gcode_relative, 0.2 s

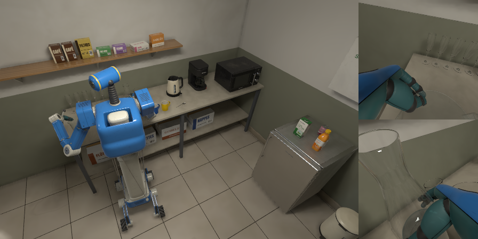R 756 -142 92, 61 66 -44, 73 -68 0, 96, tips 15 -10 123, 21 105 124, 4 96 125. L 448 429 169, 29 -66 -69, -78 -58 22, 0, tips 14 -39 124, 21 -51 125, 1 -51 125. Base. Camera -1248 -25 1433, 70 -26 -66, -34 -94 1

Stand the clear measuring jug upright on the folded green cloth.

T1 G91 G1 X-0.6 Y-0.4 Z8.6 A0.0 B0.0 C0.0 S81.0
